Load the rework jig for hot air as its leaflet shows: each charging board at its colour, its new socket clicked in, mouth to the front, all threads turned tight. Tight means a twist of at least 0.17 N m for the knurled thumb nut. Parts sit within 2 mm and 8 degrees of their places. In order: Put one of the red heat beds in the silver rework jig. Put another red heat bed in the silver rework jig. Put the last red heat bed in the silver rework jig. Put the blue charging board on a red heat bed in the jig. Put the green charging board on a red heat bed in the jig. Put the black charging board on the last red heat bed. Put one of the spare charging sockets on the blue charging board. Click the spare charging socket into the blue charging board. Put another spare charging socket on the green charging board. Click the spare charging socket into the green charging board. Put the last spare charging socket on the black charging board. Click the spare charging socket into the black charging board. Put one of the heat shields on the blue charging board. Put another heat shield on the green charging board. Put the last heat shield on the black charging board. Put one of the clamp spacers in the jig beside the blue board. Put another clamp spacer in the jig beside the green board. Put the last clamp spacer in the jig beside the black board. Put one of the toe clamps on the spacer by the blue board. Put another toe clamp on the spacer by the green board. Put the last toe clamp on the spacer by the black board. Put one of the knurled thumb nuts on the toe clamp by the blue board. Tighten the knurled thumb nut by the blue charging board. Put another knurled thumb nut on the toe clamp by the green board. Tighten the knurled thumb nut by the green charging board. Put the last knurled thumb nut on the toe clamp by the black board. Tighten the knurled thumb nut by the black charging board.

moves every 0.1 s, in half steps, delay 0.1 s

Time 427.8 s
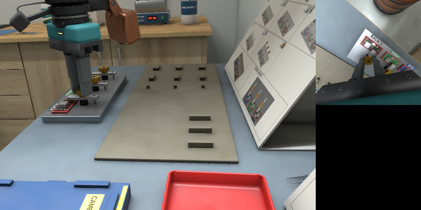C523 R462548383500600501438499578024

R500498500498640499500
R500496500498638499500
R500496500498640499500
R500496500498638499500
R498496499498640499500
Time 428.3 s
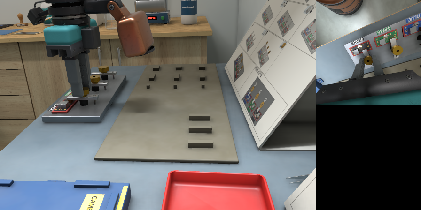C523 R462548383500600501535499594024

R498496499500638500500
R498496499500640500500
R498496499500640500500
R498496499499640502500
R498496499499640502500
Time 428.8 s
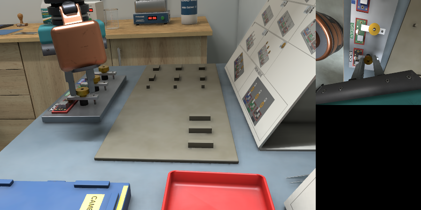C523 R462548383501600501598499519024

R497496501501632503500
R499498502500594500500
R499498502500550500500
hold
hold
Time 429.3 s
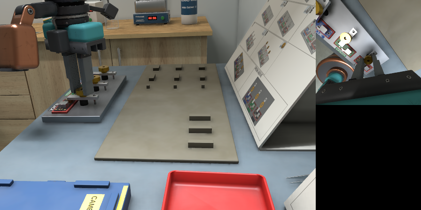C523 R462548383500600500582500442024

hold
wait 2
R498498499500516500500
R498498499500528500500
R498498499500528500500
hold
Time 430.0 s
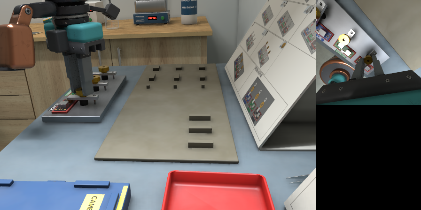C523 R462548383500600500579500438024

hold
hold
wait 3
R499498502501502498510
R499498502501502498506
hold
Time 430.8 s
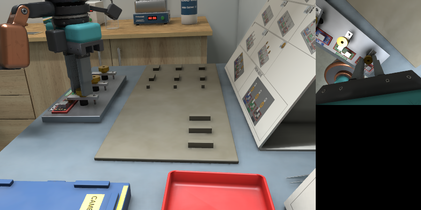C523 R462548383500600500572500431027

R498498499500500500500
hold
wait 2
R497488501
R500476500
R507454500
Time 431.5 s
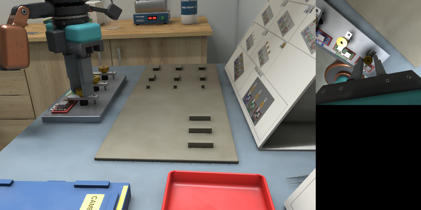C523 R462548383500600500572500431030

R517436499
R528416496
R534406495500500500530
R525412497
R514428499
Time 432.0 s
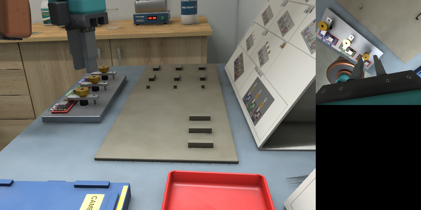C523 R466535383500600500572500431030

R503456499
R500478500
hold
hold
hold
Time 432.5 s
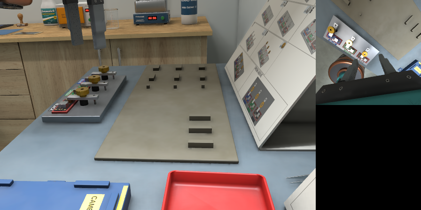C523 R468526382500600500572500431060

hold
hold
hold
hold
hold
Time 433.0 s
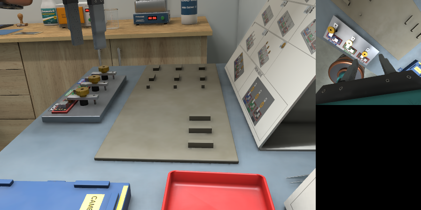C523 R468526382500600500572500431060

hold
hold
hold
hold
hold
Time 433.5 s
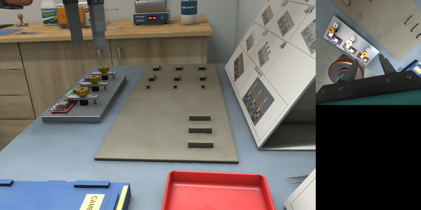C523 R468526382500600500572500431060

done
